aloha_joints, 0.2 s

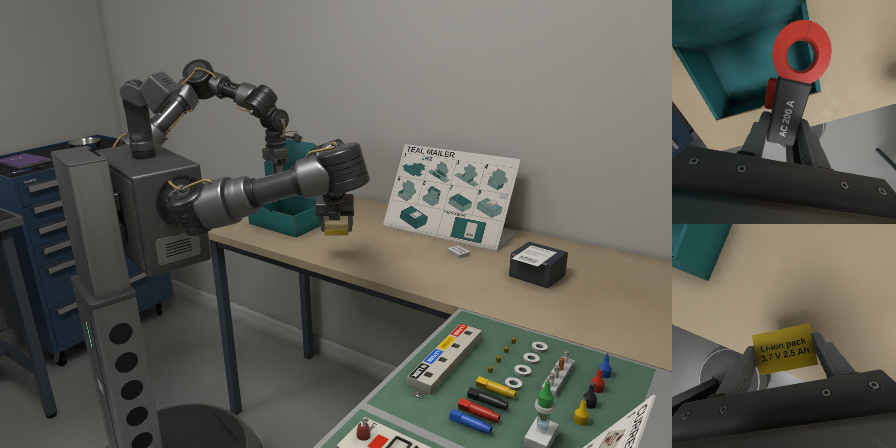R joints 114 46 -110 120 -55 2 -64, 528 -211 963, 29 34 -89, 76 -65 0, 71. L joints 130 10 -119 96 -64 37 -20, 521 103 1042, 0 0 -100, -26 -97 0, 36. Torso joints 660. Base. Camera -427 -1515 1607, 55 75 -37, 80 -60 -3
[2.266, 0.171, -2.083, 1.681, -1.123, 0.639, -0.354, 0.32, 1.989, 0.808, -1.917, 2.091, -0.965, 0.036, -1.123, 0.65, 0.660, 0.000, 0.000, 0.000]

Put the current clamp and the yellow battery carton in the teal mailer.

[2.268, 0.171, -2.081, 1.684, -1.124, 0.638, -0.351, 0.00, 1.990, 0.811, -1.916, 2.095, -0.964, 0.035, -1.122, 0.56, 0.660, 0.000, 0.000, 0.099]
